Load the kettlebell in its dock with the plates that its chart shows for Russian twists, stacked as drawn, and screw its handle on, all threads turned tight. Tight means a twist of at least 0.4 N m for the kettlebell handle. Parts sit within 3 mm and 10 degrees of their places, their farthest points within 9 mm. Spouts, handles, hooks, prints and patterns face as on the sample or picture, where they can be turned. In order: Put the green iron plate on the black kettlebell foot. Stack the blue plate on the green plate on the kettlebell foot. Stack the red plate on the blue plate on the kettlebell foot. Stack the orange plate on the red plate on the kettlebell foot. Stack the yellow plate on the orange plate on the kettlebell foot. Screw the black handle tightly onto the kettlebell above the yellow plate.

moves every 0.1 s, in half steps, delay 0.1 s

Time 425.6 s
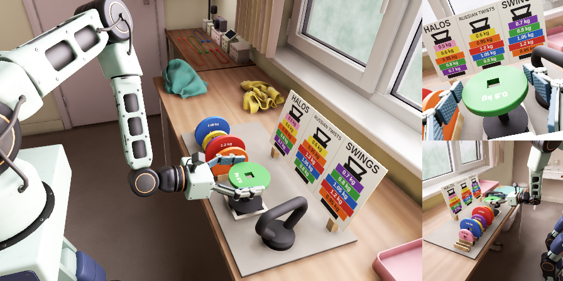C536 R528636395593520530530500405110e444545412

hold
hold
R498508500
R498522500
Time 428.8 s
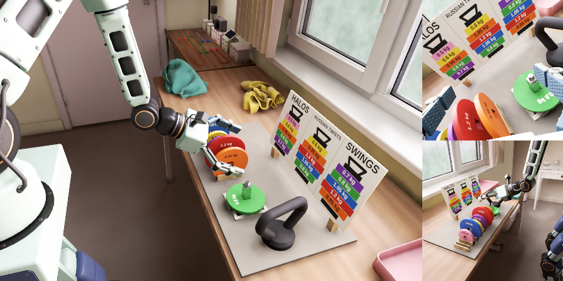C536 R522628413584553508492526404138e441506398

R486494542513522529500
R486494542513522529500
R486494542515522529500
R486494540515522529500
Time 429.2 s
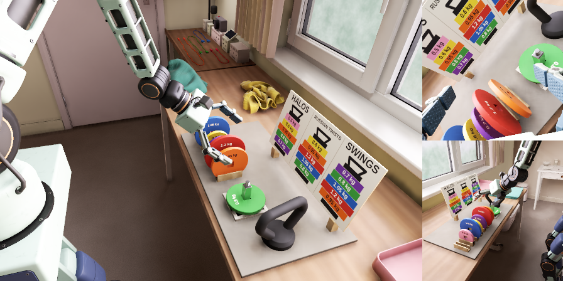C536 R519627422572569501470532410138e443499392

R486492543515522529500
R486494542515522529500
R484492542515522529500
R484494540513522529500
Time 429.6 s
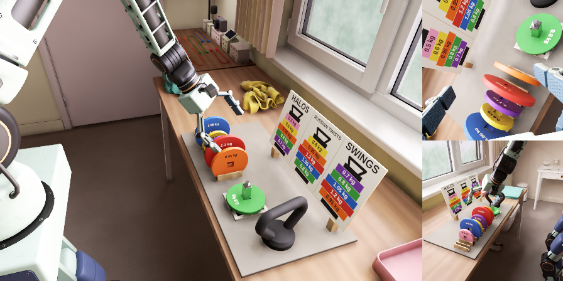C536 R515625432556583499449533421138e451497386

R484494542515522531500
R486494542515522529500
R486492542515522529500
R482494542515522531500
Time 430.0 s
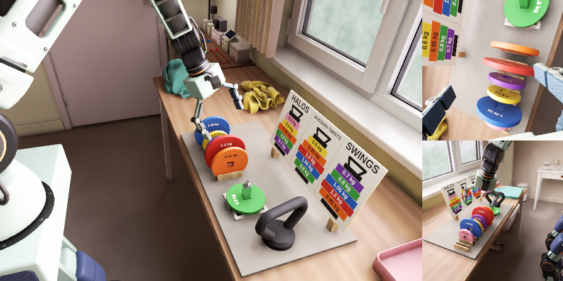C536 R512623441536593500430528435138e462499382

R484494542515522529500
R486494543515522529500
R486492543515522529500
R486492543515522529500
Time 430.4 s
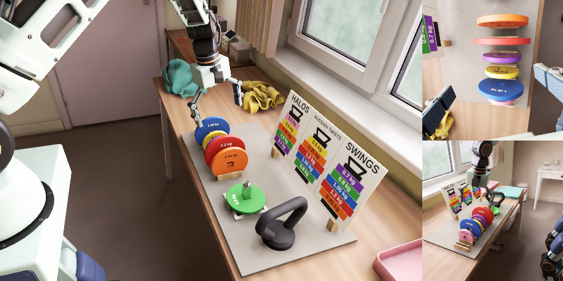C536 R509622450516599506415517450138e471503379

R484494544517522529500
R484502542517522529500
R487526535512518523500
R491548529510514517500
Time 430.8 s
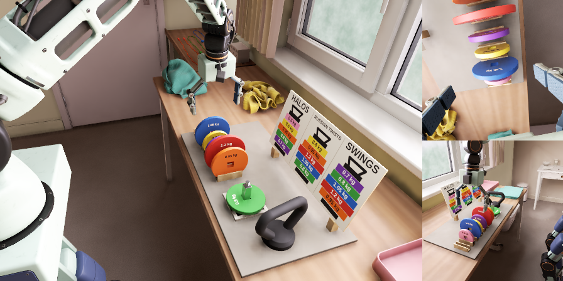C536 R506623459498599515406503466138e478511378

R496552516505508510500
R498538504502502504500
R498518500
R500506500
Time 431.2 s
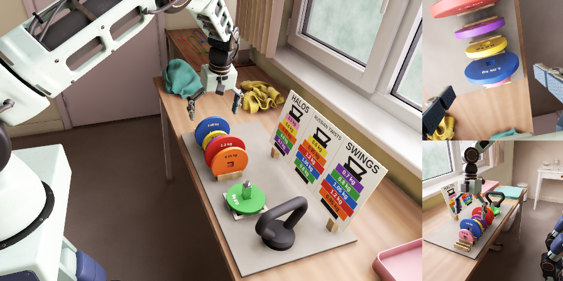C536 R505631461494598518405499469138e481517380

hold
hold
R500526498
R500556498
R500578500502500500500
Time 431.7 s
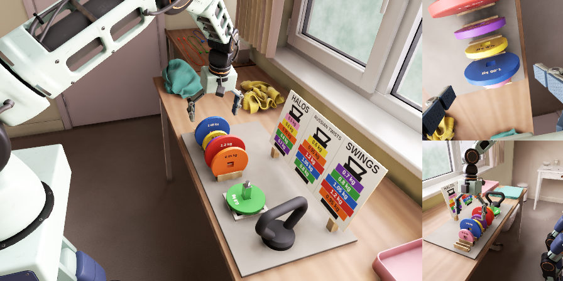C536 R505633461494598518405500469138e482518380

R502580502
R502560500
R500536500
R500512500
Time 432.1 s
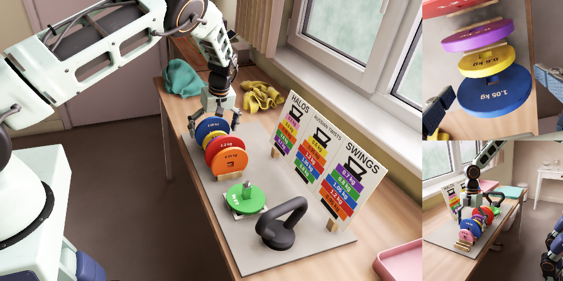C536 R505650461494598518405500469138e484529383

hold
hold
R500500500500500500475
hold
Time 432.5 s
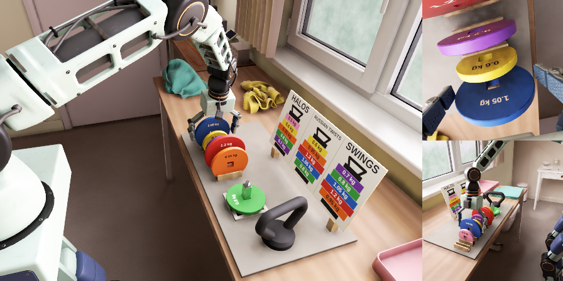C536 R505651461494598519405500469138e484529383

hold
hold
hold
hold
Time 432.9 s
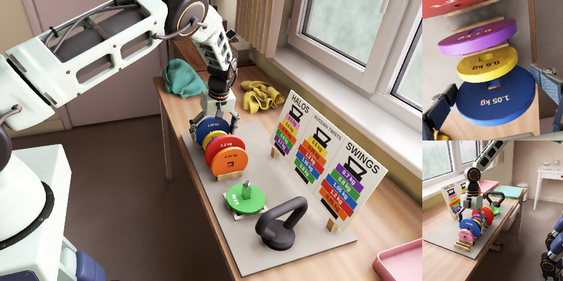C536 R505651461494598519405500469127e484529383

hold
hold
R500486500
R500466500
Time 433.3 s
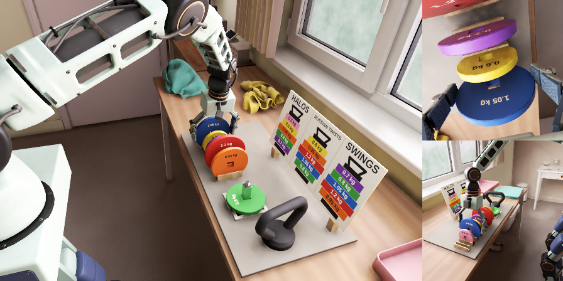C536 R505651461494598519405500469126e484528383

R500428502
R502396502
R502376500
R502378496500498498500
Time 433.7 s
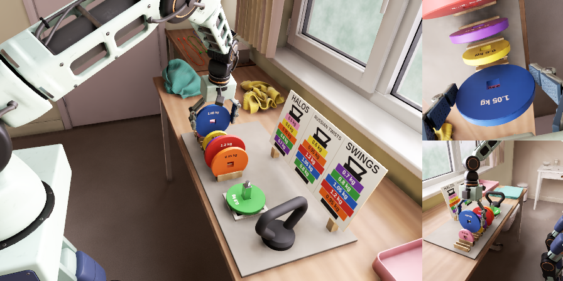C536 R505633461494598518405500469126e481517379

R505382489497494492500
R508392479493490487500
R511420469490484479500
R514450460487478473500
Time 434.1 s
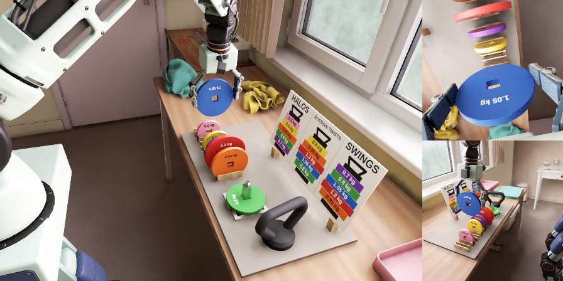C536 R507612457503599513408508461126e474503375

R514476457485478471500
R516488456485478471500
R516500456485478473500
R516502456485478473500
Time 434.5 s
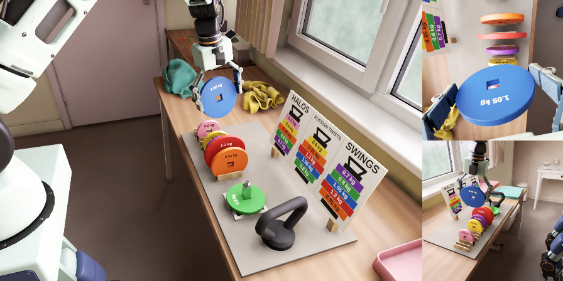C536 R510610448523597504419521445126e466496375

R516504456485478473500
R514502457487478471500
R514504455485478471500
R514504457485478473500
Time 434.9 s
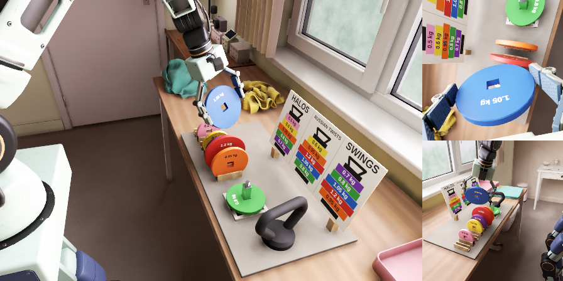C536 R514612438543590500436531430126e458492377

R514504458485478473500
R514504457485478473500
R514504455485478471500e467498515
R514504455485480471500e470504519
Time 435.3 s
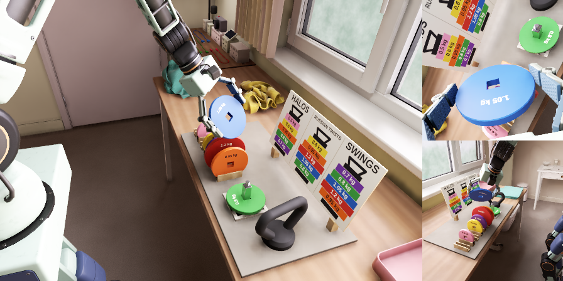C536 R517614430559581500453534418126e452490379

R514504455485480471500
R514504455485478471500
R514504457483478473500
R516504456483480473500
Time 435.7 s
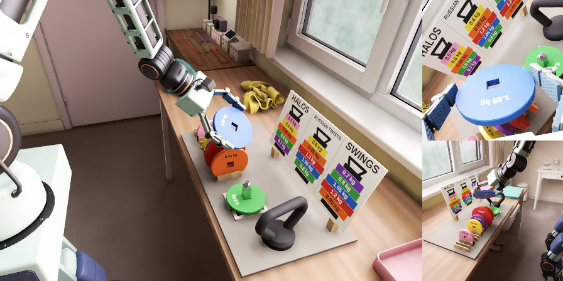C536 R520617420576565504478531408126e444493386

R516504456485480471500
R514504458485478471500
R512504459485478473500
R512504459485480473500
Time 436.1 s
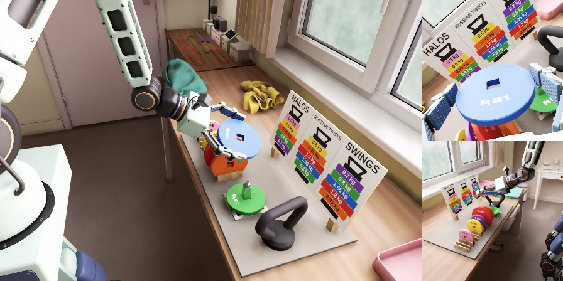C536 R524619411587548511500523403126e445500392

R514508457485480471500
R514510457485480471500
R514518458485480473500
R512528459485480473500
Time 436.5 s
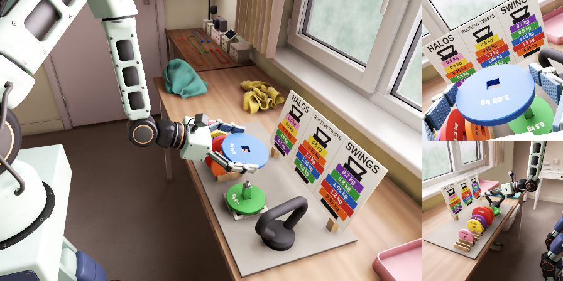C536 R527623402593531522520510403126e448516401

R509546465488484477500
R508560473490488481500
R505550486495494488500
R501530492498498496500
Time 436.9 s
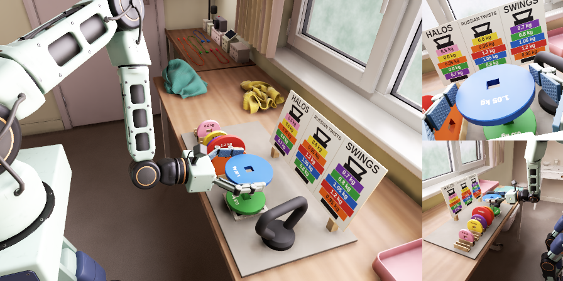C536 R529634396593520530530500405126e451536408

R498510498
hold
hold
hold
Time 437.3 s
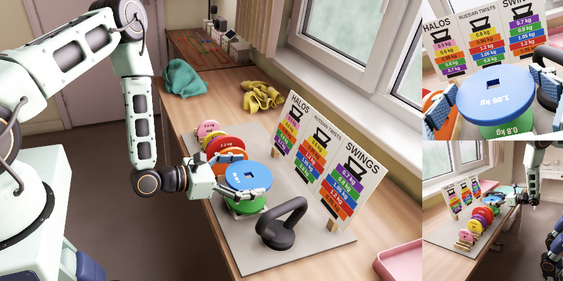C536 R529637396593520530530500405126e452542409

R498506498
R498518498
R498530498
R498536498
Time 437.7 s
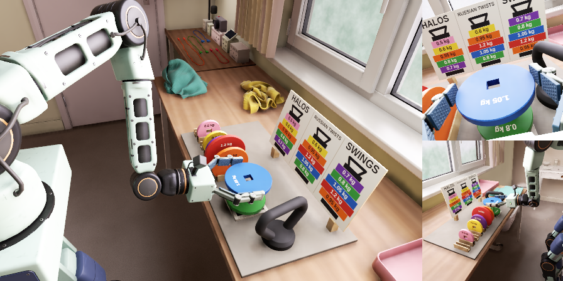C536 R529641396594519530530499405126e453547409

R498544498
R498550500
R498542500
R498534498
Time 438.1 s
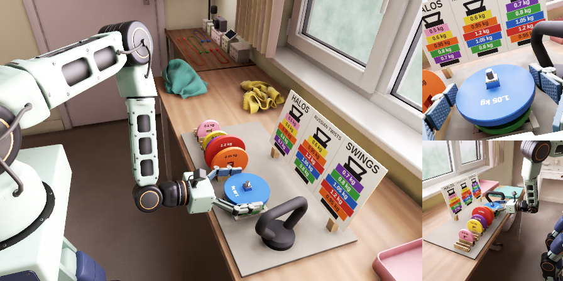C536 R529652396594519530530499405126e454558409

R498518498
R500510500500500500511
hold
hold
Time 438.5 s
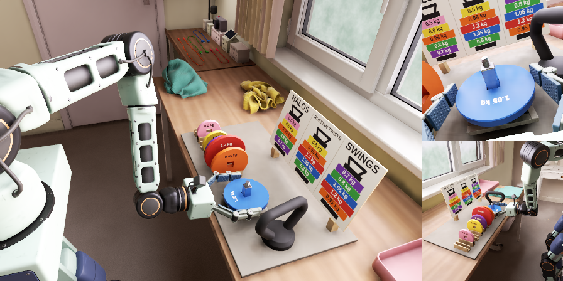C536 R529654396594519530530499405135e454561409

hold
hold
hold
R498486500
R498466500500500502500
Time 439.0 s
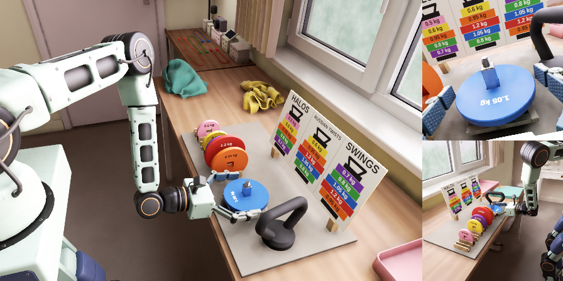C536 R529655396594519530530499405138e454561409

R500436502502500504500
R501414506505504506500
R497418512507512515500
R494438519512520523500
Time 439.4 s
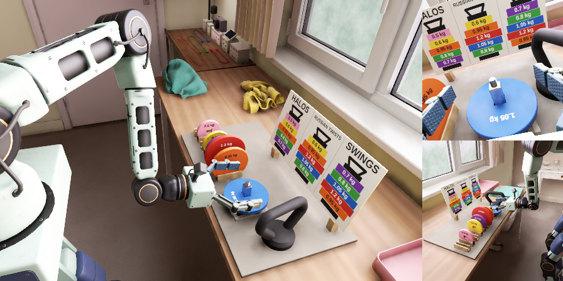C536 R529640397593522528528503404138e453539408

R492462523515522527500
R492480523515522529500
R494488521513524529500
R494492521513522529500
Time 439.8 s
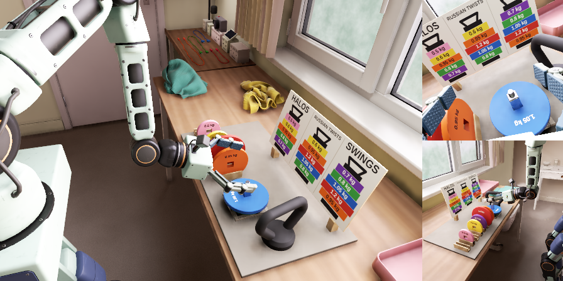C536 R527632401591539516510517402138e453516400

R492492523515522529500
R492494523515522527500
R490494525515522529500
R490494523515522529500
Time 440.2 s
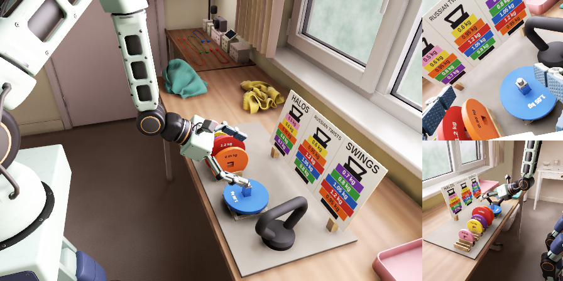C536 R525631405584554507491526404138e453507394

R492492521515522529500
R492494521513522529500
R492494521513522529500
R490494523515522529500
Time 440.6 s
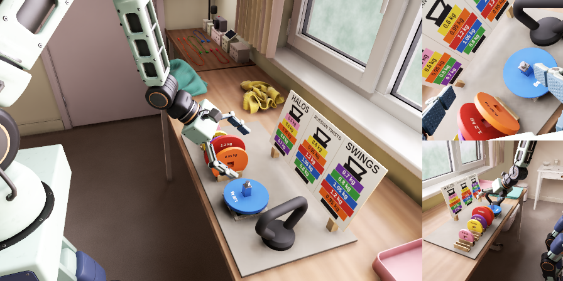C536 R523630411569572500466532412138e454497385

R490494523515522529500
R490494523515522531500
R490494523515524531500
R490494521515522529500
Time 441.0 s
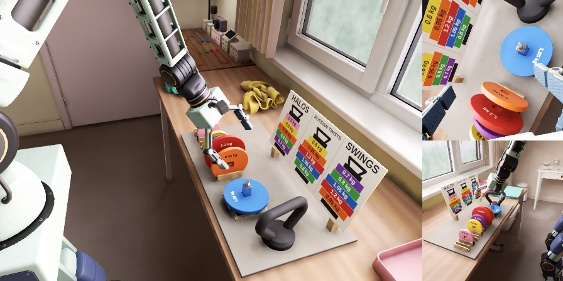C536 R521628415554584499448532421138e457494380

R490494523515522529500
R490494521515522529500
R488494523515522531500
R488494523515522531500
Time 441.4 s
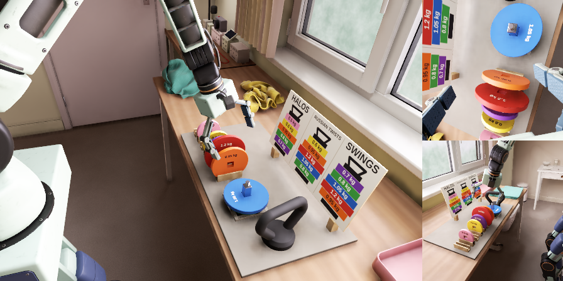C536 R519627421533595501427526437138e471494368

R490494523515522529500
R490494523515522529500
R490496523515522529500
R490500523515522529500
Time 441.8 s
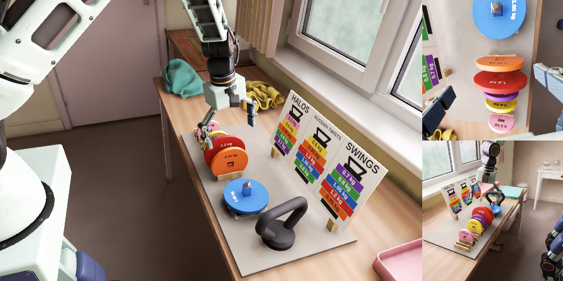C536 R516625426512599508413515453138e480499361

R490506523515520527500
R492512519512518523500
R495520513507512515500
R497524506505506508500
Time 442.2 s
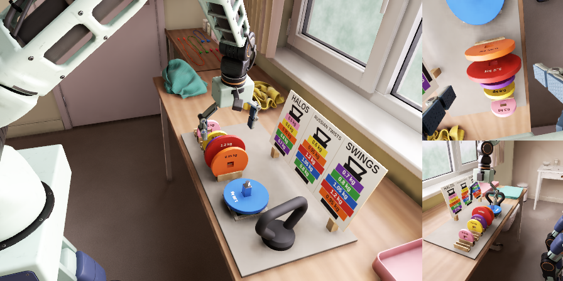C536 R515627431496599517406502467138e488505357

R498516502502502504500
R500506500
hold
hold
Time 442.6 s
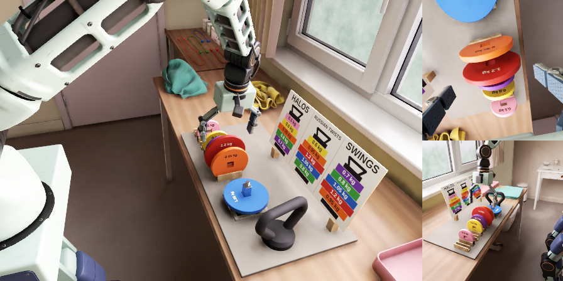C536 R515630431494598518405500469138e489507357

R500516500
R500534500
R500560500
R500576500
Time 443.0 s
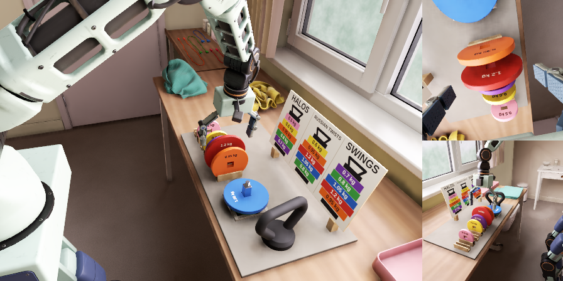C536 R515637431494598518405500468138e491511359

R500574500
R500560500
R500538500
R500518500
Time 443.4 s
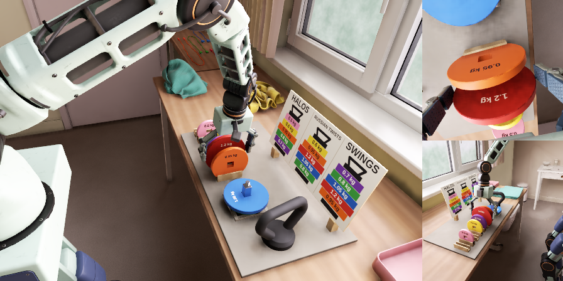C536 R514650431493598518405499468138e494519363

R500506500
hold
hold
R500500500500500500484
hold
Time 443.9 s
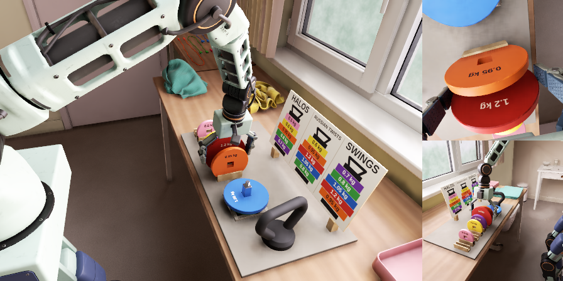C536 R514651431494598518405500468138e494520363

hold
R498502498500500500500
hold
hold
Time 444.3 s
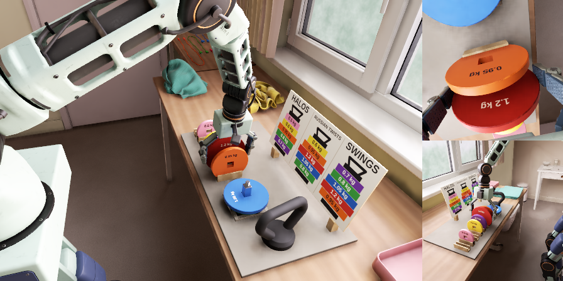C536 R515651431494598518405500469135e494519363

hold
hold
R498484500
R498460498
R502420502
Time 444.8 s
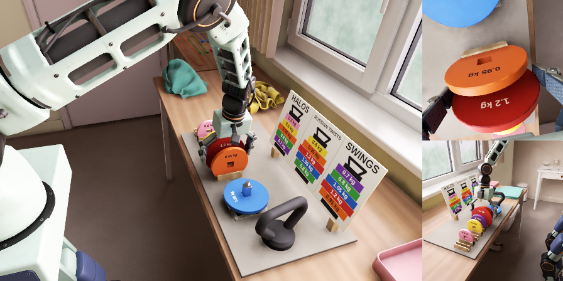C536 R514649431494598518405499468134e493518362

R504390502
R504372498500498496500
R503378494497494492500
R505398487495488484500
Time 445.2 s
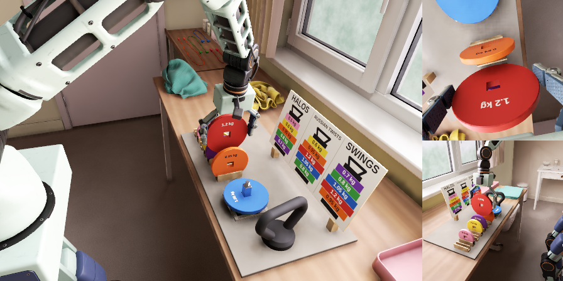C536 R515625431497599517406502467134e486503357

R508424479490482479500
R508452477488478475500
R510474477485478471500
R510492477485478471500
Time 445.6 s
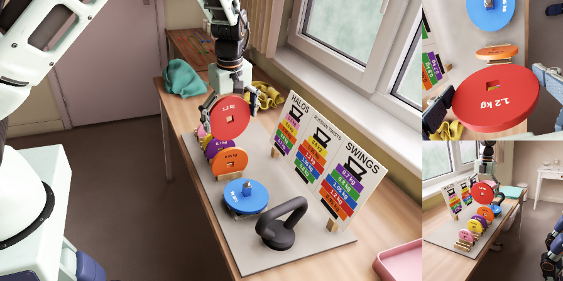C536 R517615426511599509412514454134e478494357

R510500479487478473500
R510504475487478473500
R510502475485478471500
R508502475485478471500
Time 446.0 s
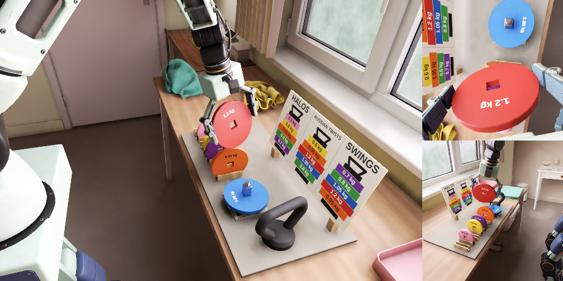C536 R519617421534594502428527436134e467489364

R508504477485478473500
R510504475485478473500
R510504475485478471500
R508504475485478471500e469506535
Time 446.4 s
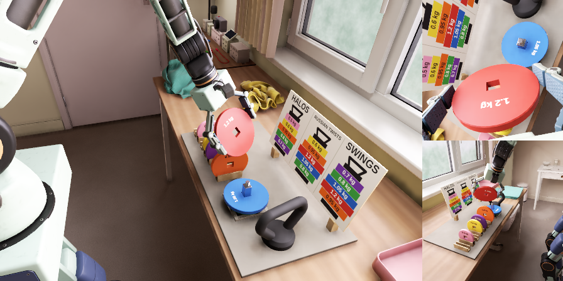C536 R521619417550586499444532424134e460488370

R508504475485478471500e475512534
R510504473485480471500
R510504473485480473500
R510504475485478473500
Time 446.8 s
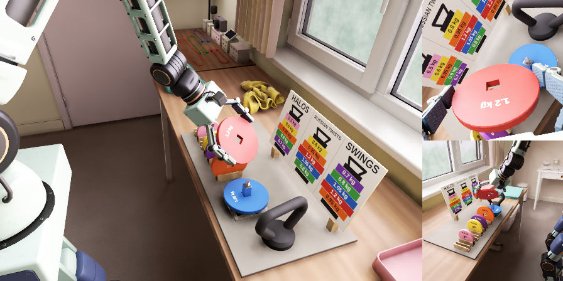C536 R523622411570572501467533411134e454492380

R510502475485478471500
R508504475485478471500
R508504477485478471500
R508504477485478473500
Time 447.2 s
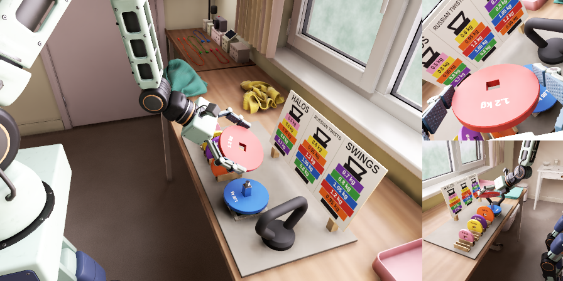C536 R526624406583555508491528404134e454500387

R508504477485480473500
R508504475485480471500
R506506477485480471500
R508508475485480471500
